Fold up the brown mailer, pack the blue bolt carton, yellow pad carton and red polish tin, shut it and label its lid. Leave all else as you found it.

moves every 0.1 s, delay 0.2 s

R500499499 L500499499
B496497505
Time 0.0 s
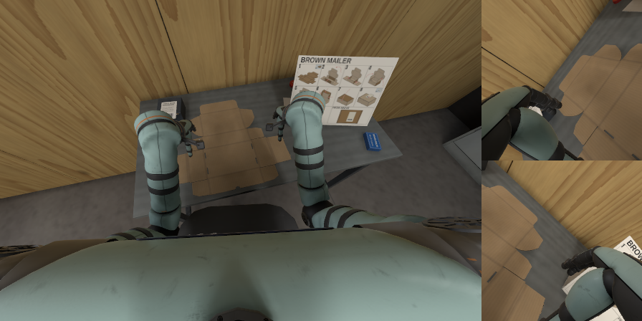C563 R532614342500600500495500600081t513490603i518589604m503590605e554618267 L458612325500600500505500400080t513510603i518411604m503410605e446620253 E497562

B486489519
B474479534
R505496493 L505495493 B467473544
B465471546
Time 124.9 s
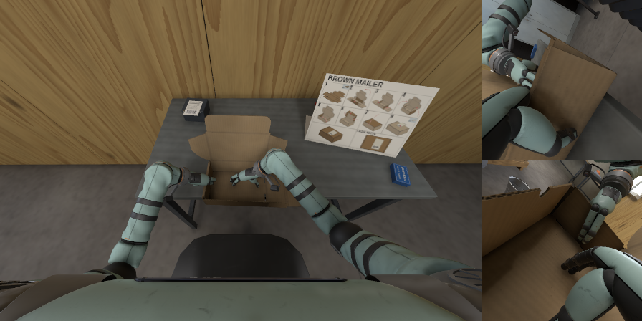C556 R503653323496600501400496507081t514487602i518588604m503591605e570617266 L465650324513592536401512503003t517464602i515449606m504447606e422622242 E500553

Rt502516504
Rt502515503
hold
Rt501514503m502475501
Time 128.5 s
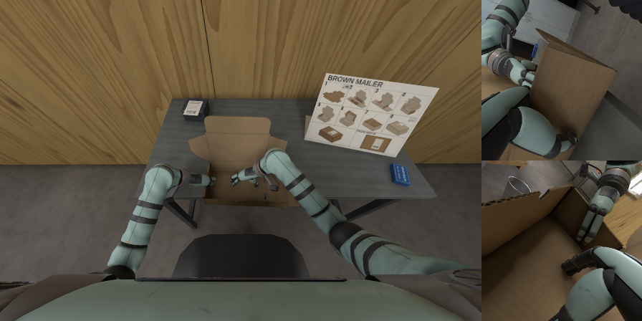C556 R503652323497600501400497508081t514491602i518588605m503589605e570617266 L465650324512591540401512503006t514468603i518450606m503449605e421622242 E500553

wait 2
Rm502491502
hold
Rm502492502
hold
R506503498t498503501 L499511500t500499500i500503499m500501500
R512486495 L499509500504500501500t500499500i500500501m500501500
R516472494499501498500t499500501e516496500 L499506499503500501500t500501500i500499500m500499500
R519467494499503499500t500497501m499503499 L499504499503500500500t500502500i500499500m500498500
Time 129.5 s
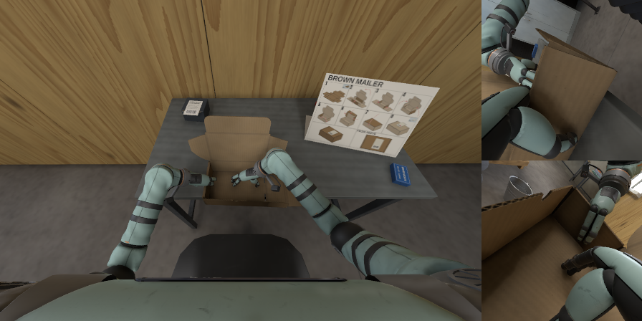C556 R505650321498600500400498508079t512494603i518588605m505583607e573617265 L465650324513591539401512503007t514468603i518449606m503448606e421622241 E500553

R522472493497506501500m498507499 L499501499503500500500t500503500i500498499m500497500
R525481493494512502500t501498500m498507498 L499499499502500500500t500504500i500497499
R528488493493516502500t501498500m499505499 L500491499500500501500t500510501i500489499m500492500
R530491493493517502500m500502499e519500481 L501481498497500503500t499516501i500486499m500488499
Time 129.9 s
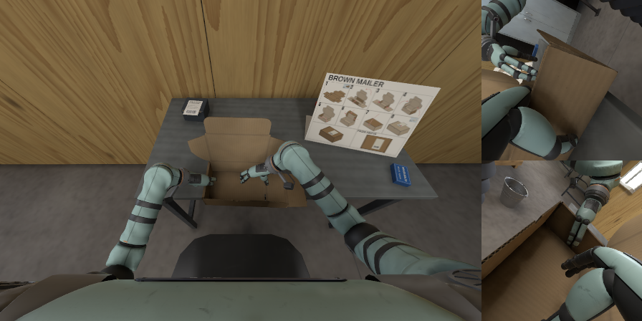C557 R515638318497600497402498519081t512491604i518588605m504587606e582615263 L465649323513592538401513503012t514471603i518447606m503445606e420622241 E500553

R531492493493517503500e517499480 L502472498495501505500t499520501i500483500m500484500
R530493494493517503500e518498480 L503466499493501507500t499518500i500485500m500485500
R530493494493517502500e518496481 L508468499492501507500
R530494494493517502500e517496481 L517476499490501505500i500496500
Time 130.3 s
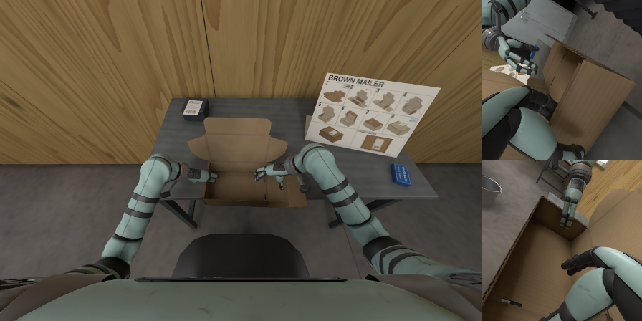C557 R528635315490599488410497544081t513489603i518588605m503589605e591614254 L466638323506595531400505503049t513491605i518429606m503429606e415619249 E500553

R528494496494517502500 L526485498488501503500
R524496498494517503500 L535495496487501502500e515495529
R520498500495517504500 L534507496488500501500t500501500
R515500503496517504500 L525520497491500500500
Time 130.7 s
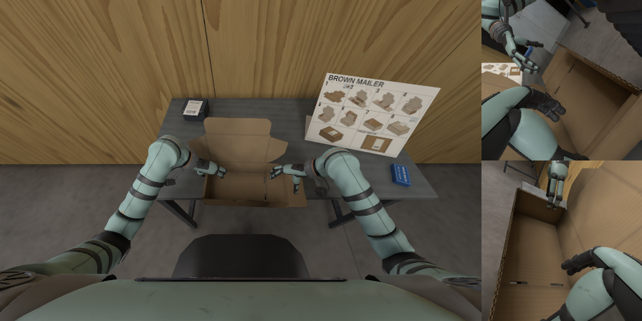C557 R540632313482597482425499567081t513489603i518588605m503589605e597613245 L477632321500599514400500504059t513496604i518425606m503425606e417615263 E500553

R511501506497518504500 L515528498493500499500
R508502508497518505500e490507488 L508533499494500499500e516506494
R507503508498518505500 L504531499496500500500e514506493
R508503508498518505500 L501523499
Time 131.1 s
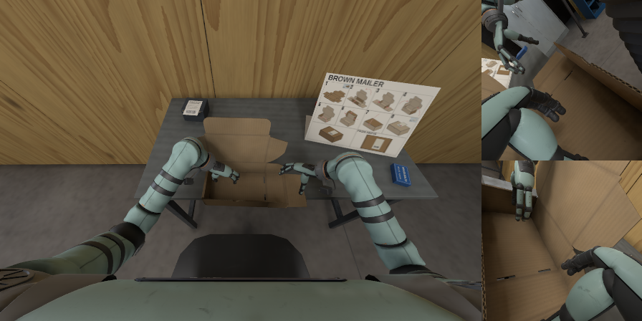C557 R545633316470594483446498584081t513489603i518588605m503589605e596614240 L484644320500600501400500504060t513497604i518425606m503425606e424617264 E500553

R508503508497517505500 L500517499500500499500
R508503508497517505500 L500514499
R506503509498518504500 L499510499
R501504511498518504500 L498509499
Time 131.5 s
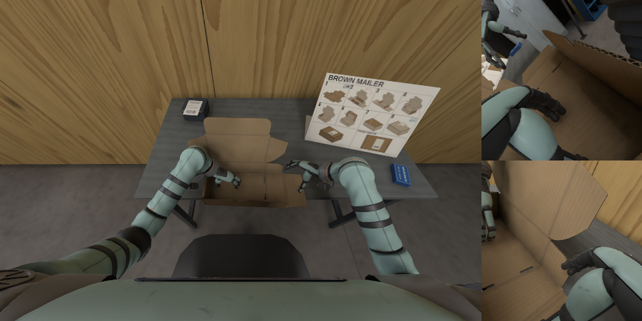C557 R549634321458590488471499596081t513489603i518588605m503589605e592617236 L485652321501600500400501504060t513498604i518425606m503426605e426618262 E500553

R492506515499518504500e473511499
R482508520500518504500e463513503 Lt501498501m501498501
R481507518500514502500 Lm501497501
hold
